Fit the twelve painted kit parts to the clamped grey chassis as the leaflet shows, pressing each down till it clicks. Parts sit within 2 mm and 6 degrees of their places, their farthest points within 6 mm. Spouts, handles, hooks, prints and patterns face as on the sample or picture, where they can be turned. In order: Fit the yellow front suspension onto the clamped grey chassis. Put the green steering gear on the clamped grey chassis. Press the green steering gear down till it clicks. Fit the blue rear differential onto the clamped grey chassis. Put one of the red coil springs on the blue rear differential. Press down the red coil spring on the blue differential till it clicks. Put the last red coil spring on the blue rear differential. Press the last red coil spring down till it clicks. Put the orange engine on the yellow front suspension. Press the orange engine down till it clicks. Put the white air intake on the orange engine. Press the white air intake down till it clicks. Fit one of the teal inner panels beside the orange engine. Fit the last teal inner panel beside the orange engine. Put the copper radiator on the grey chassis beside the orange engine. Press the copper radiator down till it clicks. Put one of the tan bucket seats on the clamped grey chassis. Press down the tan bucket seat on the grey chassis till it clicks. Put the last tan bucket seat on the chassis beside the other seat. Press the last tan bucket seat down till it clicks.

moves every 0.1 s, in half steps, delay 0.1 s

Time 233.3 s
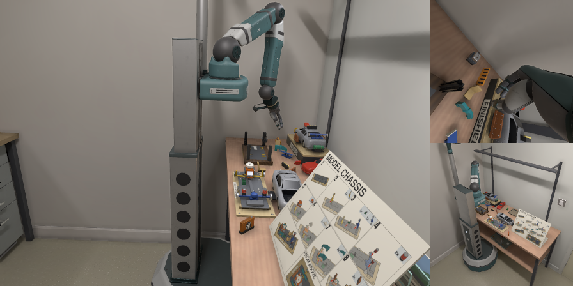C518 R589601628538592488530500595016t515531624i521562626m504562625e564460607

R497580500
R497544500
R498516499
R498502499
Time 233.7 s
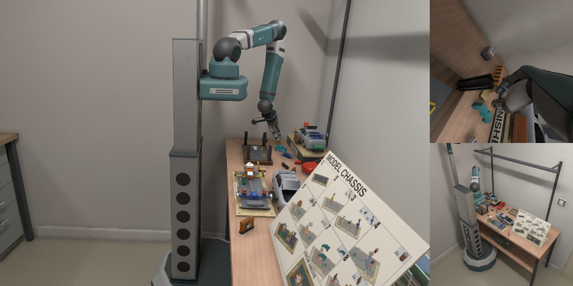C518 R588616628539591488529500596016t515531624i521562626m504562625e569478612

hold
hold
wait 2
R496502483502506501500
R492506467502510504500
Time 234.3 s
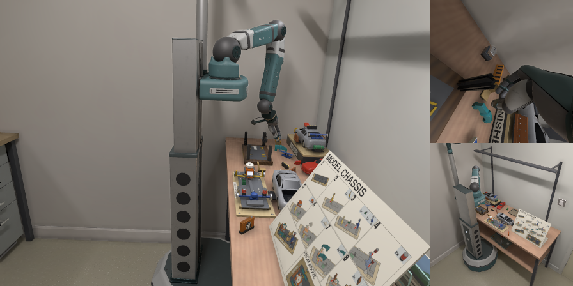C518 R588616628539591488530500595016t515531624i521562626m504562625e570478612

R492520467502510504500
R494532476503508503500
R499534489
R501528496
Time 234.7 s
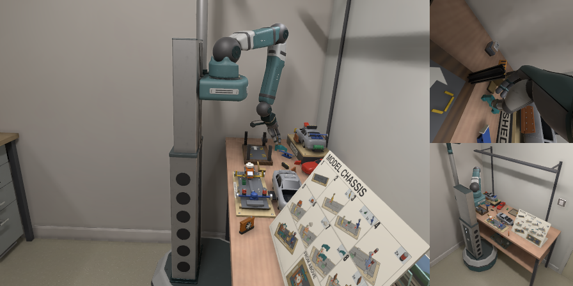C518 R587620622535593487536500593016t515531624i521562626m504562625e572483611

hold
R498504499
hold
hold
